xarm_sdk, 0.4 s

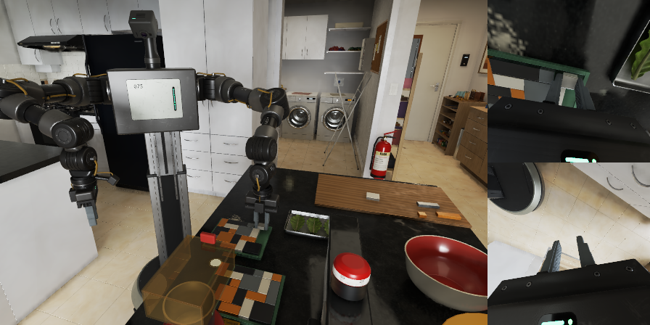R 521 -211 1013, 0 0 -100, 99 15 0, 30. L 586 338 938, 0 0 -100, 53 85 0, 25. Base. Camera 1362 77 1496, -90 23 -36, 25 97 0
right.set_servo_cartesian([520.9, -211.3, 1012.7, 179.9, 0.2, 98.6])
right.set_gripper_position(230)
left.set_servo_cartesian([586.1, 337.8, 937.7, 179.9, 0.1, 148.1])
left.set_gripper_position(192)
base.move(0.0, 0.0, 0.0)

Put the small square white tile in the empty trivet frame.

right.set_servo_cartesian([521.4, -211.2, 1012.3, 180.0, 0.2, 98.6])
left.set_servo_cartesian([588.6, 336.6, 933.6, 179.9, 0.1, 148.1])
left.set_gripper_position(161)
